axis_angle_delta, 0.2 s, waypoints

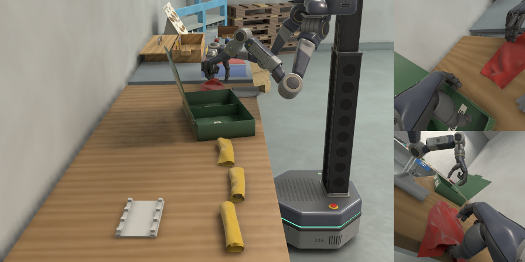R 554 -92 878, 7 55 -83, 11 82 56, 65, tips 15 7 124, 24 86 125, 7 87 125, -10 41 66, -21 39 59. L 513 213 967, 5 -2 -100, -95 31 -5, 64, tips 15 -7 125, 24 -86 125, 6 -86 125, -10 -40 66, -22 -39 59. Base. Camera 478 2236 1542, 6 -92 -38, -100 -5 -4

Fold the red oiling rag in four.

right position: -0.1 0.1 0.0; rotation: -0.01 0.02 1.00 2.5; gripper: 6.5; thumb: 0.0 0.1 0.0; index: 0.0 0.0 0.0; middle: 0.0 0.0 0.0; ring: 0.0 0.0 0.0; little: 0.0 0.0 0.0
left position: 0.0 0.0 0.0; gripper: 6.4; thumb: 0.0 0.0 0.0; index: 0.0 0.0 0.0; middle: 0.0 0.0 0.0; ring: 0.0 0.0 0.0; little: 0.0 0.0 0.0
base: 0.0 0.0 0.0
